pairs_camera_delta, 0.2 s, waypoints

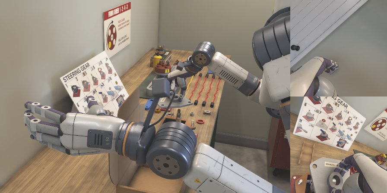R 120 -1 1358, -2 91 41, -70 -30 65, 34, tips 16 22 124, 24 71 125, 6 70 125, -10 43 56, -22 42 51. L -152 16 632, -58 -36 73, 81 -13 57, 96, tips 15 12 123, 21 -106 124, 4 -106 125, -13 -107 122, -28 -104 102. Base. Camera 725, 2 -92 -39

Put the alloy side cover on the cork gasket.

R: position x=+15 y=+24 z=-10 rotation rx=-0.9 ry=+0.6 rz=+1.0 grip=-14 thumb thumb_x=+2 thumb_y=+27 thumb_z=-9 index index_x=-2 index_y=-15 index_z=-4 middle middle_x=+0 middle_y=-14 middle_z=-5 ring ring_x=+0 ring_y=+0 ring_z=+0 little little_x=+0 little_y=+0 little_z=+0 | L: position x=+0 y=+0 z=+0 | base forward=+0 left=+0 turn_left=+0.0
